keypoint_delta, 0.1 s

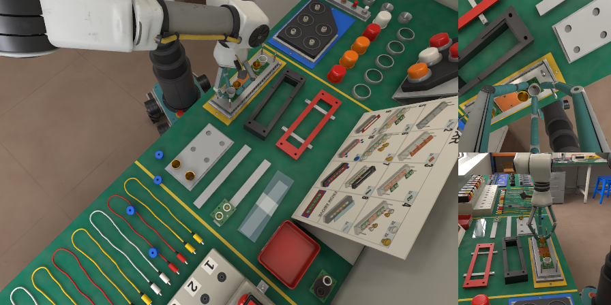R 0 645 453, 0 100 0, -99 0 17, 30, tips 0 -22 200, 18 11 200, -18 11 199. Base. Camera 1483, -1 93 36, 100 1 0

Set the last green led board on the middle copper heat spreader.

R500498500504500499495500501t500500500i502500500m499500500 B500500500
